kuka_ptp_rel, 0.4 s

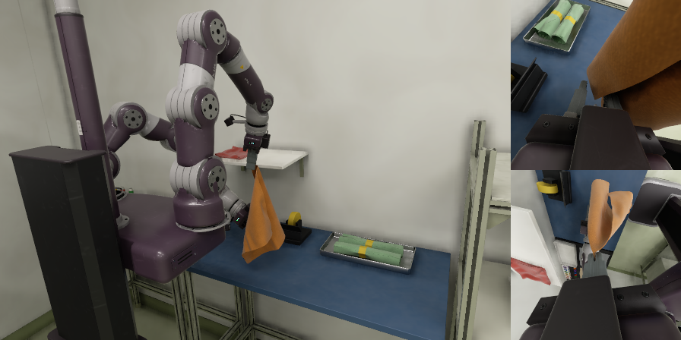R joints 2 2 5 127 30 39 46, 382 -130 1203, 18 31 -93, -91 -30 -28, 2. L joints -23 42 66 48 100 46 -150, 440 -141 937, 9 -81 -58, -99 -11 0, 34. Torso joints 840. Base. Camera -502 -695 1480, 82 51 -27, 51 -86 -6

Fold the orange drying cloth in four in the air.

R: GRIP(0.0)
L: PTP_REL {A1 -0.20, A2 0.56, A3 -0.44, A4 -0.30, A5 -0.20, A6 -0.07, A7 0.47}
